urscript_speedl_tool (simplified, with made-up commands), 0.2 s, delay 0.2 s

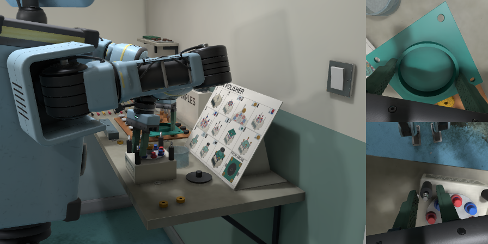R -133 422 1173, -13 99 -11, -66 0 75, 30. L -81 425 1466, 1 100 1, -91 0 41, 92. Base. Camera 529, 0 27 96, 100 -1 0

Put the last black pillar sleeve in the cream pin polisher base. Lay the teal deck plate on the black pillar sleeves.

right: speedl(in_tool([0.011, 0.000, -0.102, 0.00, 0.00, 0.00]), a=5)
right: rq_move(185)
left: speedl(in_tool([0.112, -0.058, -0.202, 0.00, 0.00, 0.00]), a=5)
left: rq_move(53)
set_base([0.000, 0.000, 0.00])
